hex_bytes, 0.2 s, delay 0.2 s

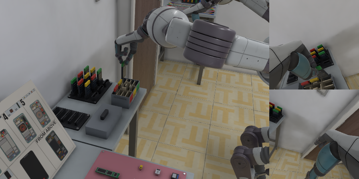R 298 498 1384, 0 100 0, -83 0 55, 119, tips 21 -14 152, 30 130 154, 6 130 155. L -30 564 1155, -10 99 2, 98 10 -16, 0, tips 21 -46 153, 24 -70 155, 9 -55 79. Base. Camera 738, 2 53 85, 100 -4 0

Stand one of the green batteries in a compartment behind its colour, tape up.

800800800800800800000800800800800800800800800800803827937800800800FFF800800800800800800800800800800800800
